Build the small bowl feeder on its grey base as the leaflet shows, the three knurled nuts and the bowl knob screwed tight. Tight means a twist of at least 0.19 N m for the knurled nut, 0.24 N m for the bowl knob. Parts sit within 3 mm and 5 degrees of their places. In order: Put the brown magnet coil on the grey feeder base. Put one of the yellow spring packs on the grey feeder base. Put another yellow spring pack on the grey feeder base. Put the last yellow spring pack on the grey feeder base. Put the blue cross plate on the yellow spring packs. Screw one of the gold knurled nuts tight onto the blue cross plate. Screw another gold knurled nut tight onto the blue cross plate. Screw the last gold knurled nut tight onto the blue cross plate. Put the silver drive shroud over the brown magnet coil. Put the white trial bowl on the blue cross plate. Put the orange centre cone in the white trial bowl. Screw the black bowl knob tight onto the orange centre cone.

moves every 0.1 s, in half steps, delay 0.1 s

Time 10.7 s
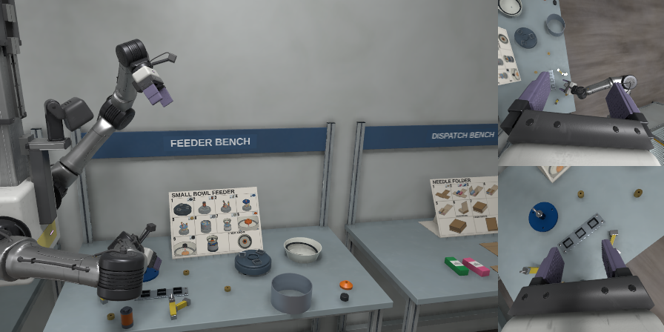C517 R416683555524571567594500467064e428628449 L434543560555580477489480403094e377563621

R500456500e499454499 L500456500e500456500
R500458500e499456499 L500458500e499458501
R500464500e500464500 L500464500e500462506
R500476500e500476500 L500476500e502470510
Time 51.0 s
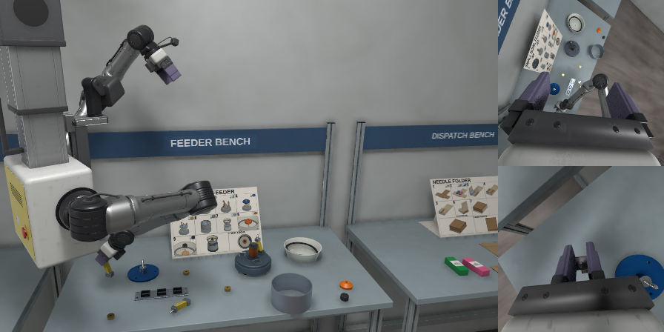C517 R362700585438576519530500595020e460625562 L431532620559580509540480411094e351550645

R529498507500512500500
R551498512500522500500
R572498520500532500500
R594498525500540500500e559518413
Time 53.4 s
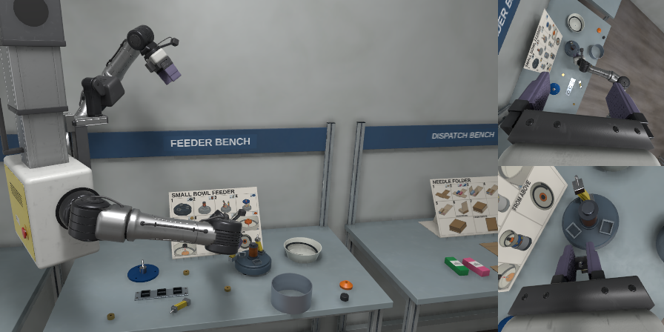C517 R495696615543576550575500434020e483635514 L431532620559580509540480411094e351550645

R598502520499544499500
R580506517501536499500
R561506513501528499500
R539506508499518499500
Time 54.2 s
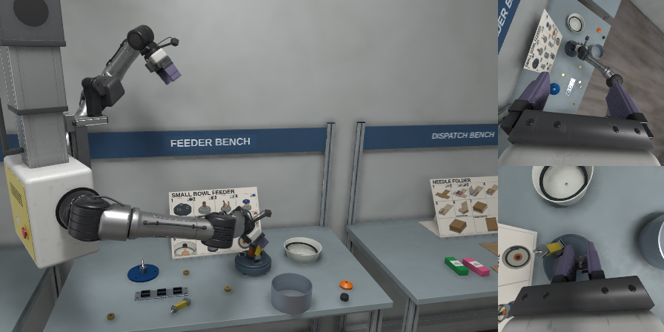C517 R519698619558575531546500411020e479638529 L431532620559580509540480411094e351550645

R500498500
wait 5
R501502499
R500508497
R500514497
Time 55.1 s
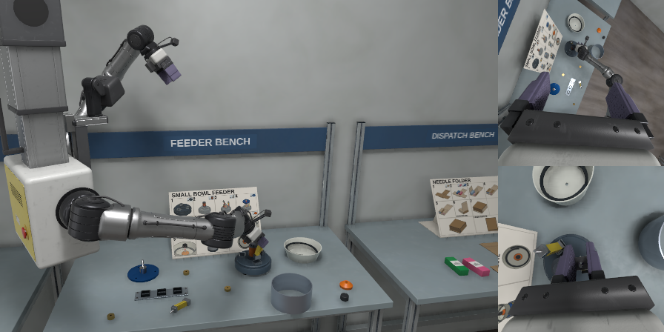C517 R519698619558575531546500411020e479638529 L431532620559580509540480411094e351550645

R501518499
R500520500
R500518500
R500514500
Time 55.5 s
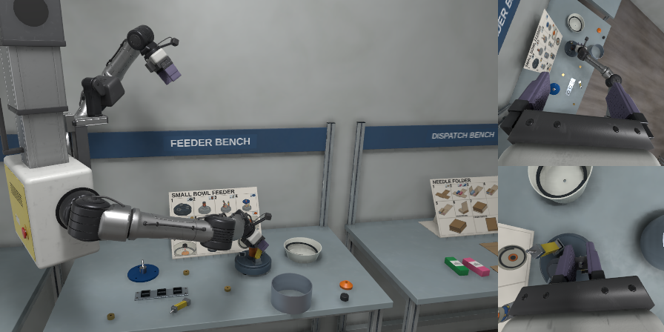C517 R519701619558576531546500411020e478640529 L431532620559580509540480411094e351550645

R500510500
hold
hold
R500502500500500500515
R500500500500500500510
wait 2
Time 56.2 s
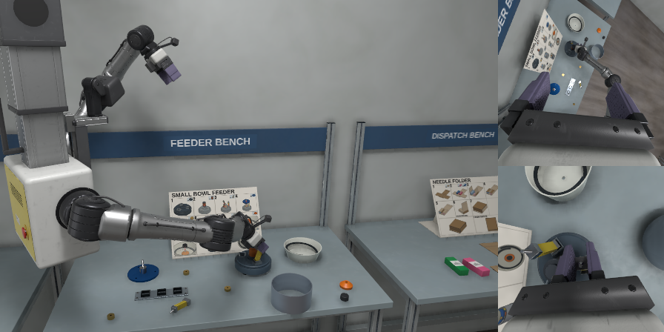C517 R519703619558576530546500411020e478641529 L431532620559580509540480411094e351550645

hold
hold
hold
R500488500
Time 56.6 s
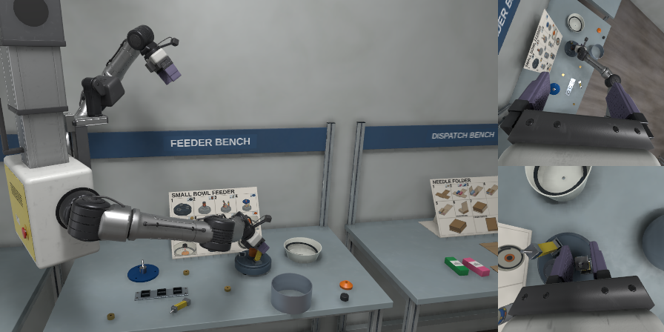C517 R519703619558575530546500411030e478641529 L431532620559580509540480411094e351550645

R499474499
R497458497501502501500
R491450492503506506505
R475456477510518512500
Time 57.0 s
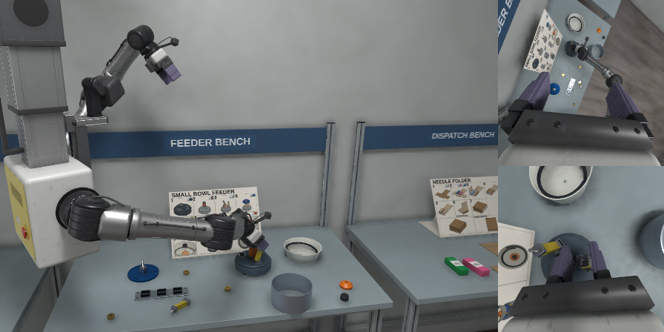C517 R519698619558576531546501411030e479639528 L431532620559580509540480411094e351550645

R455474461516532521500
R434502445521546530500e512508449
R418524432526558537500e508524442
R411536426527564539497e502538436
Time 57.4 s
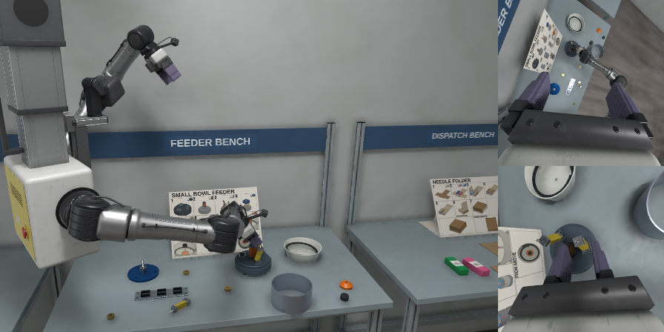C517 R510692611553580527524517404035e482637519 L431532620559580509540480411094e351550645

R408538420526568540500e497544435
R408540420524572539500e493546439
R406540422520574537500
R406540422517574535500
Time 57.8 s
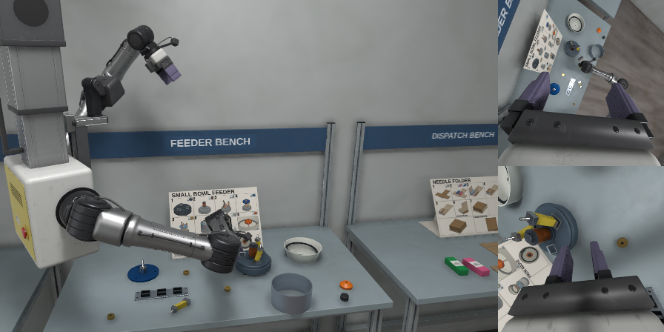C517 R490700594540589521469535412032e482646505 L431532620559580509540480411094e351550645

R406540422514576535500
R406540422513576533500
R406540422510578531500
R406540422505580530500
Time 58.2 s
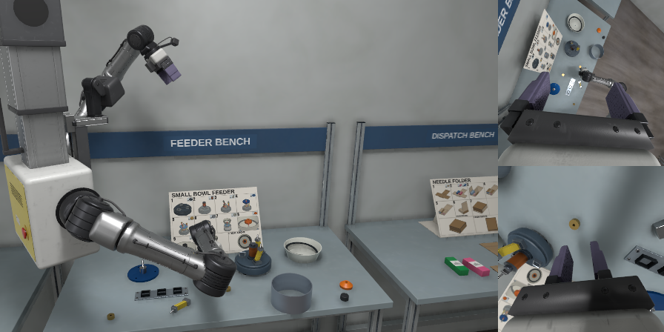C517 R470708578526596513420529448032e478657493 L431532620559580509540480411094e351550645

R406538422503580530500
R408536423500576527500e467538448
R414534428498572523500e468532452
R427530441496562519500
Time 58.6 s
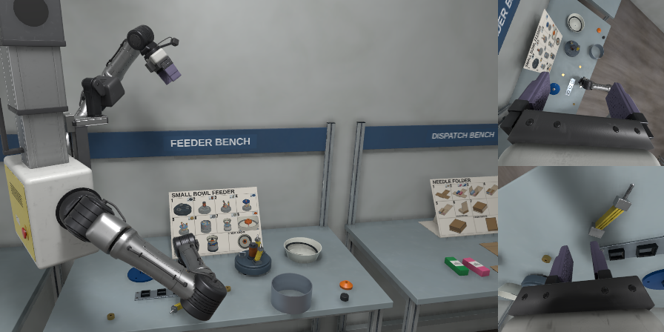C517 R450716561511599505401511503032e471666481 L431532620559580509540480411094e351550645

R443522453495550514500
R462514468496534510500
R479508481497520506500
R491504492
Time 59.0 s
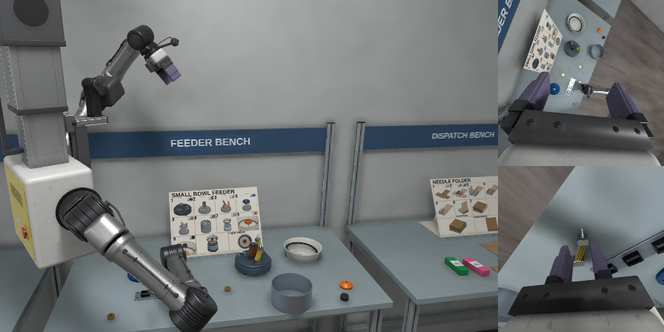C517 R437720550501600500408501540032e465671473 L431532620559580509540480411094e351550645

hold
hold
hold
R501508501
R501518501
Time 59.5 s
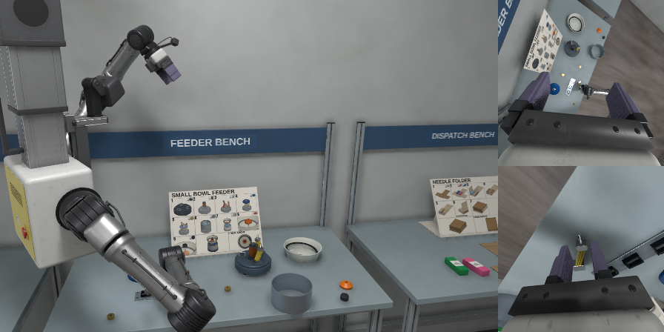C517 R436721549500600500410500543032e465672473 L431532620559580509540480411094e351550645

R500530500
R500536500
R500530500
R500520500500500500468
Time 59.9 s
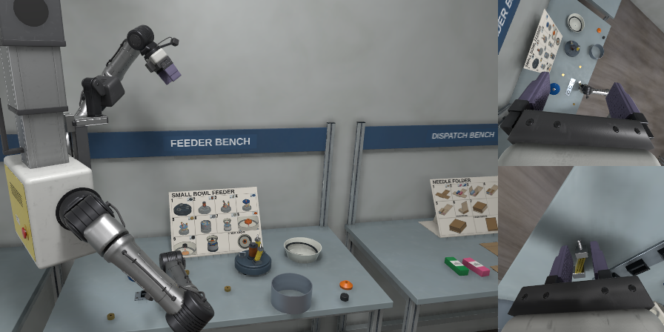C517 R436727549500600500410500543032e463673473 L431532620559580509540480411094e351550645

R500510500
R500504500
hold
hold
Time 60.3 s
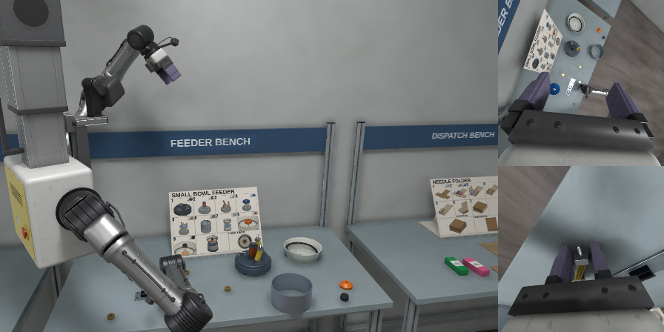C517 R436730549500600500410500543028e462674473 L431532620559580509540480411094e351550645

hold
hold
hold
R501488501501498499500
R505472507500496497500
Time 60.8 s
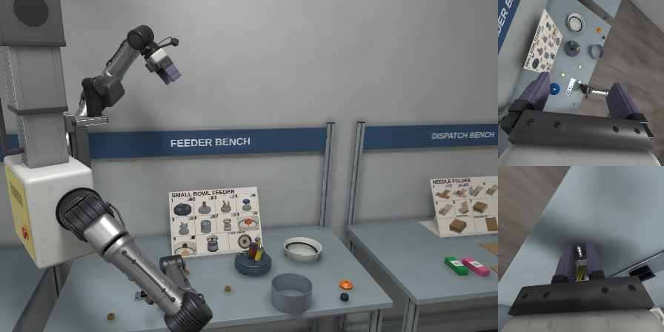C517 R436730549500600500410500543019e462674473 L431532620559580509540480411094e351550645

R518450519500486489500
R527436533498476482500
R530442536496474480500
R524460530497480483500
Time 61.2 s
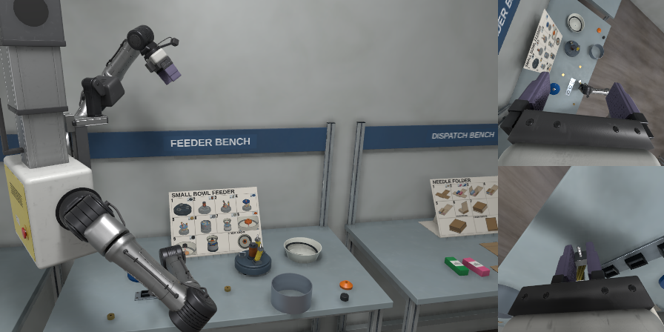C517 R440720553508600500406507533019e466672477 L431532620559580509540480411094e351550645

R513478515498488490500
hold
hold
hold
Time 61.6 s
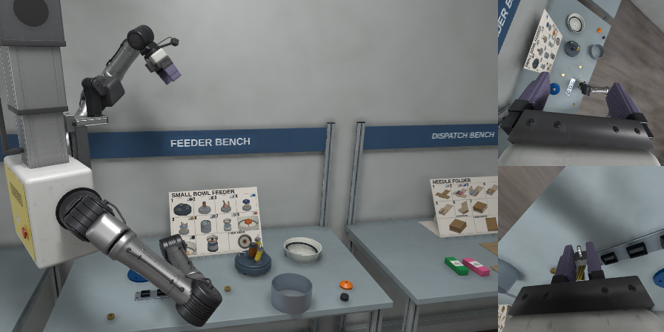C517 R443714557516599499404515524019e468670483 L431532620559580509540480411094e351550645

hold
hold
R509498511498492493500
R521494525495482485500
R539486547491468475500
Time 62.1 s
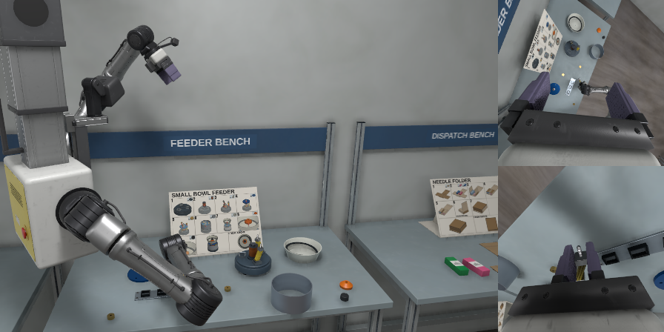C517 R444714558519598499404519519019e468670484 L431532620559580509540480411094e351550645

R555480564484456464500e523474581
R568474579477446454500e527462601
R576470592468440449500
R577468596460442446500
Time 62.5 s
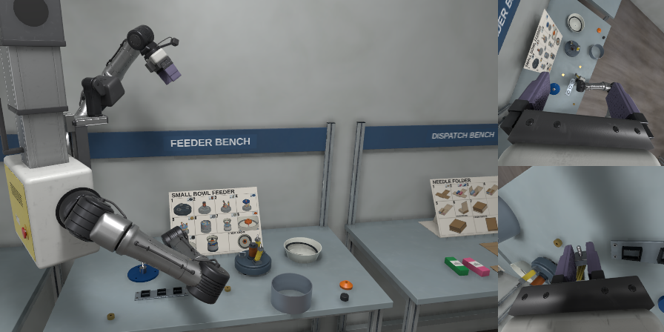C517 R457710573547588497413546482019e473665500 L431532620559580509541480411094e351550645

R579466597455444445500
R579466595450448448500
R577466593444454448500e490436611
R575466596440460447500
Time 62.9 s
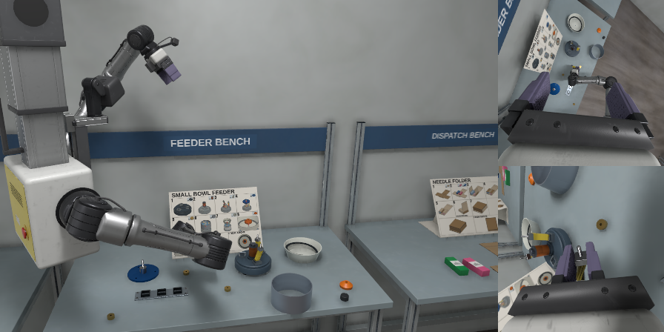C517 R474703594579561495452557433019e475654524 L431532620559580509541480411094e351550645

R572466596437466447500
R569472591436474452500
R566478585437480453500
R554488574446486461500
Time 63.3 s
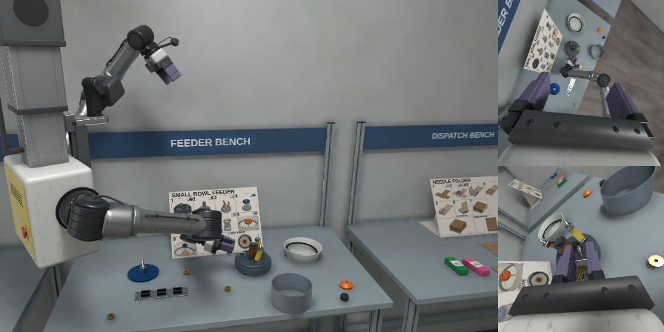C517 R490697614597524494487528405019e467644547 L431532620559580509541480411094e351550645

R541496559458492469500
R526504537472496480500
R514508521484498488500
R505508507493498496500
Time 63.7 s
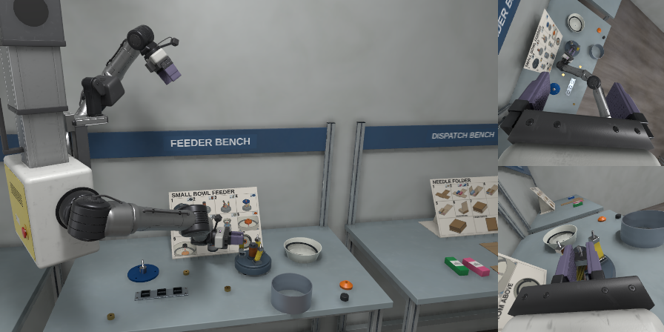C517 R498695625600501495495502400019e455646561 L431532620559580509541480411094e351550645

R501504501
hold
hold
hold
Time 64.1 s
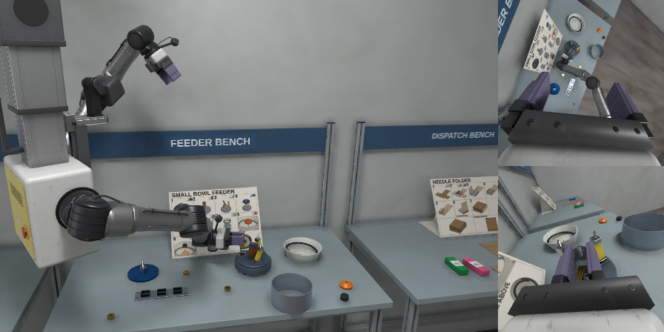C517 R498696626600500496496500400019e454647562 L431532620559580509540480411094e351550645

hold
R499502499
hold
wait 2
R500504500
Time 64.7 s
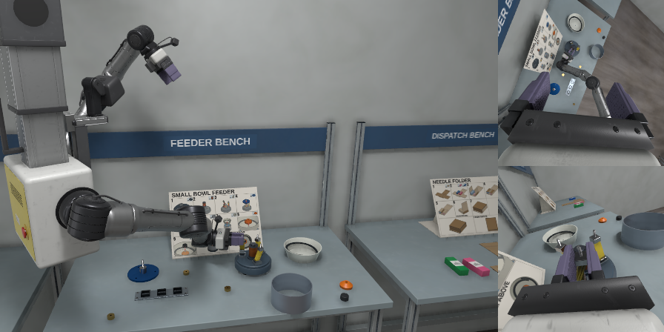C517 R498696625600500496496500400019e454647562 L431532620559580509540480411094e351550645

R500508500
R500514500
R500518500
R500520500
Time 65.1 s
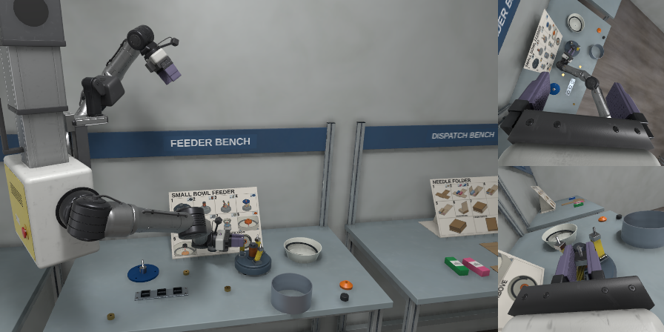C517 R498699625600500496496501400019e453649562 L431532620559580509540480411094e351550645

R500518500
R499514501
R500510500e494514497
Re500512497
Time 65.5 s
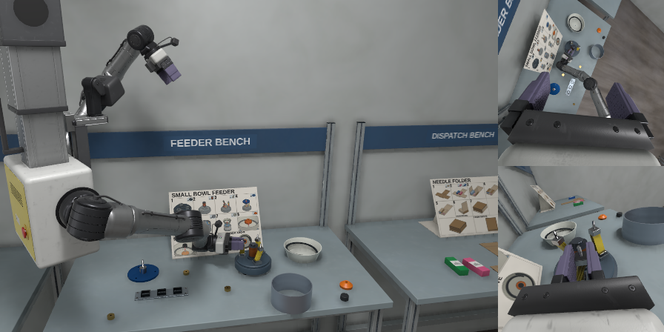C517 R498702626600500496496500400019e450652562 L431532620559580509540480411094e351550645

hold
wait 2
R499504499499500501515
R499502499499500501511
hold
